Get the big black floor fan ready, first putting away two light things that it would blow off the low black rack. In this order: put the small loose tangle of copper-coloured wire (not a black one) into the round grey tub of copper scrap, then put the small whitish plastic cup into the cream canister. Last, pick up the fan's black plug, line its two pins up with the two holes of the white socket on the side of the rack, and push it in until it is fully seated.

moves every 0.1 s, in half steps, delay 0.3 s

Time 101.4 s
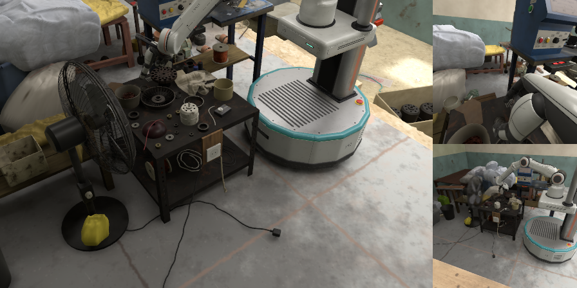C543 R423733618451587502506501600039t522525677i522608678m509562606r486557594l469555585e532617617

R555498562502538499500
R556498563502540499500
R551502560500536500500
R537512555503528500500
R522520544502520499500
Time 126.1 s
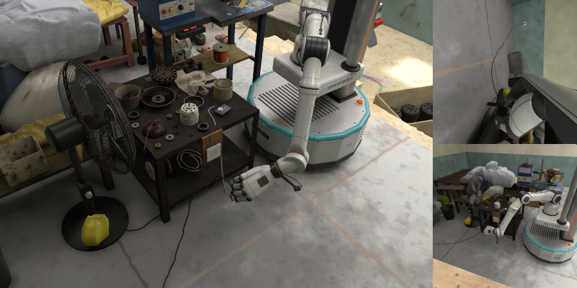C543 R521809507441568543437494423012t522542676i523587678m509564589r485561579l469559573e590679567

R466460507526516523500
R470462509525514521500
R474466512523512518500
R481470511518510514500
R487480509513508511500
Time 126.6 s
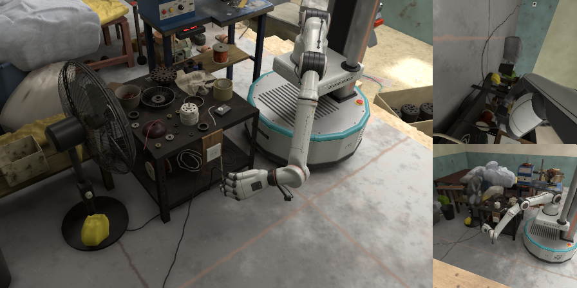C543 R511798510438542566427497432012t522542676i523587678m509564589r485561579l469559573e590695566

R493486507509504506500
R496492505
R500494503501500502500
hold
hold
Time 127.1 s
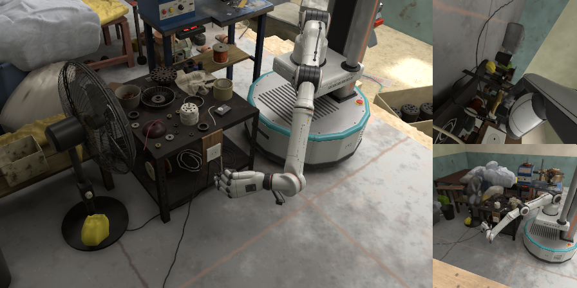C543 R506791513440525576421499439012t522542676i523587678m509564589r485561579l469559573e590709568

hold
hold
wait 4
R494496509501500502500
R490494520
R482492533501500502500
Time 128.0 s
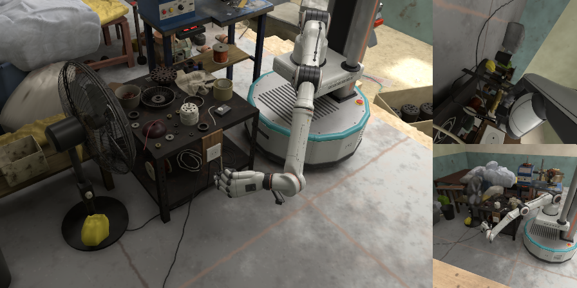C543 R506790513440524576421499439012t522542676i523587678m509564589r485561579l469559573e590709568

R477490544502502503500
R486488549504502502500
R501486549
R516484543
R524484540
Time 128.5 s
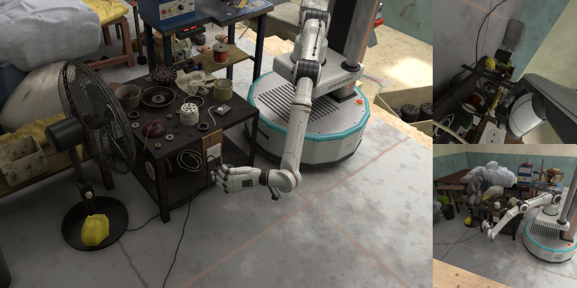C543 R503789520440522577421498439012t522542676i523587678m509564589r485561579l469559573e587701567

R518486532
R508492524
R502496513
hold
R500498500501502502500
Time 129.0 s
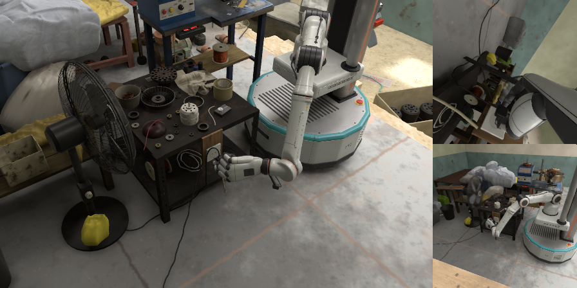C543 R505786531439522576421498438012t522542676i523587678m509564589r485561579l469559573e587687567

hold
hold
hold
hold
hold
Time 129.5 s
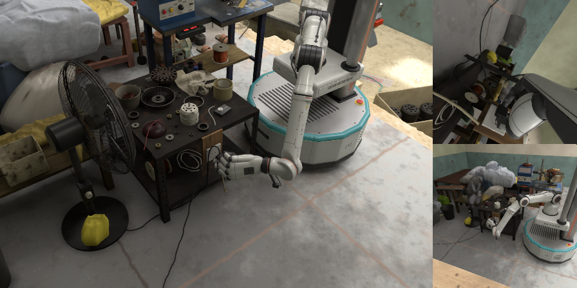C543 R506786533440521577421499439012t522542676i523587678m509564589r485561579l469559573e587687567

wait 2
R500498507
R499498513500498500500
R497498512
R493498510
R490496507
R490496507
R490494507
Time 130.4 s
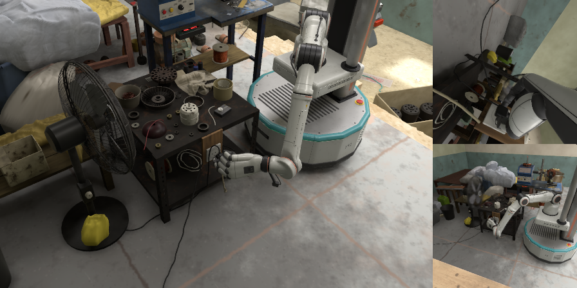C543 R505786534439521577421499438012t522542676i523587678m509564589r485561579l469559573e586685567

R490496507
R490496507
R490496507
R492496506
hold
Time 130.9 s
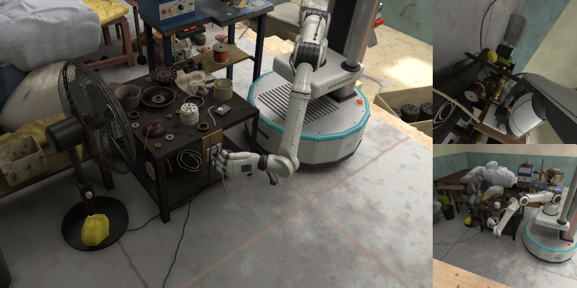C543 R503786536440521577421499438012t523541676i523586678m509564589r485561579l469559573e585684568

Rt503540485i507460482
hold
R495496504
R494496509
R494496512
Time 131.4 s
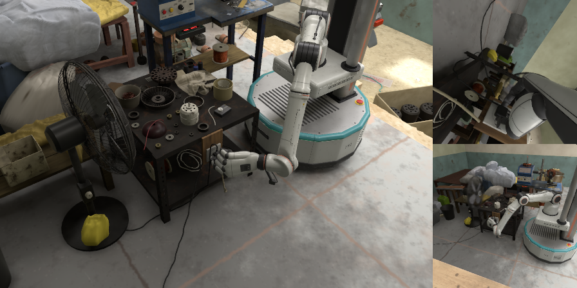C543 R502785537440521577421499439012t523541676i523586678m509564589r485561579l469559573e584684568

R492496516
R490496517
hold
hold
R494496509t503536488i507464485m500500501r500500501
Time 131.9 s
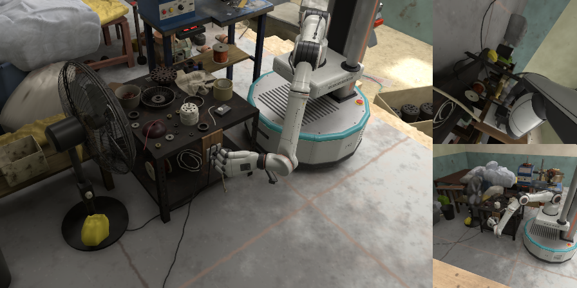C543 R502786537439521576422499438012t523541676i522586678m509564589r485561579l469559573e584683568

R498496504t501519494i503483493m500501505r500497504l501498505
R500496503t499499499i500505499m499499512r500499507l502496507
Rt499492500i500514500m499499510r500498508l501498506
R498496504t498491501i499515501l500499503
R498496501t499491501i499515501m500500503l500500502
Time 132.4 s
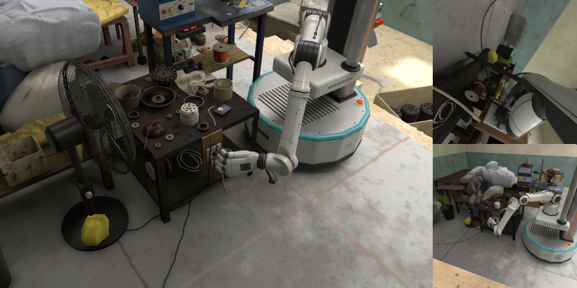C543 R502786537439521577422499438013t522541676i522586678m509564590r486560581l469559574e584683568

R504498492t499497500i498513501m500500503r500500503l500500502
R512500482i498510501m500500503r500500503l501500502
R518500467t500501500i499501500m500500503r500500503l501500502
R515500459t500501500i500495500r500500503l501500502
R494500460m500499502l500500502
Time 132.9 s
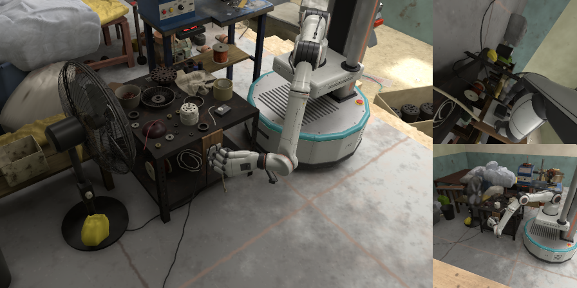C543 R502785537439521577421499438030t521531677i522603678m509562602r486558589l469556581e584683568

R473502470i500495500r500499502l500500502
R467500489m500500501
R473500507
R478500518i500499500
R484498522
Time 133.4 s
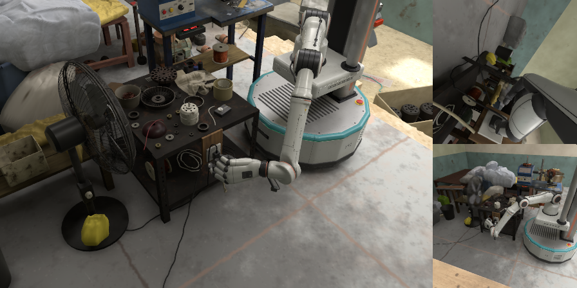C543 R503786527440520577421499439028t521533676i521602678m509561605r486558593l469556584e586692567

R482498526
R482500526
R482502526
R482502526t499500501
R482504526500496500500
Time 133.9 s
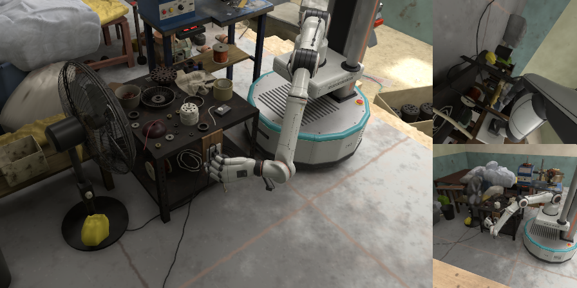C543 R499786529440521577421498439027t522533676i521601678m509562605r486557594l469556584e583691568

Rt498499502
R479504525t497498502
hold
R478504531
R479502535t496498501
